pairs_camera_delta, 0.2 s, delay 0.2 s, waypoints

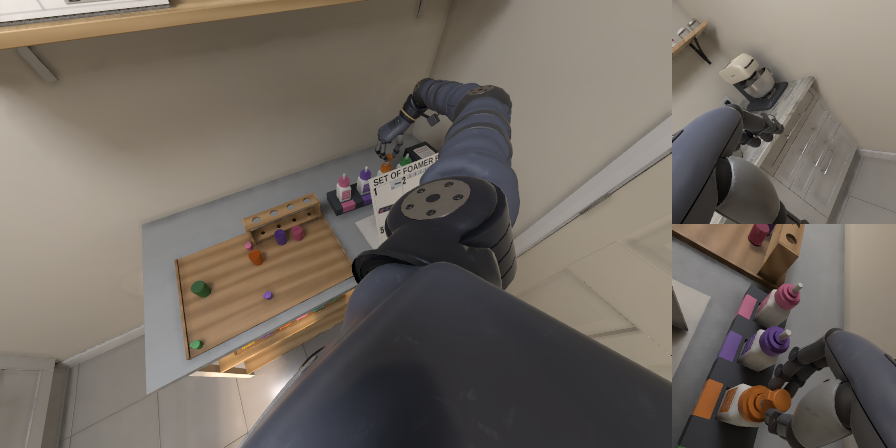R 194 -249 820, 12 54 83, -96 26 -4, 15, tips 15 30 124, 24 60 125, 6 61 125, -10 43 56, -22 42 50. L -553 336 152, -33 46 83, 90 41 13, 96, tips 15 12 123, 21 -106 124, 4 -106 125, -13 -107 122, -28 -104 102. Base. Head -54 55. Camera 708, 0 -57 -82

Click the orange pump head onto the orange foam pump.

R: position x=+0 y=+5 z=+7 rotation rx=+0.0 ry=+0.0 rz=-0.1 grip=-15 thumb thumb_x=+1 thumb_y=+9 thumb_z=-2 index index_x=-1 index_y=-5 index_z=-2 middle middle_x=+0 middle_y=-4 middle_z=-2 ring ring_x=+0 ring_y=+0 ring_z=+0 little little_x=+1 little_y=+0 little_z=+0 | L: position x=+0 y=+0 z=+1 rotation rx=-0.3 ry=+0.1 rz=+0.1 | base forward=+0 left=+0 turn_left=+0.0 | head pan=+0.9 tilt=-0.1
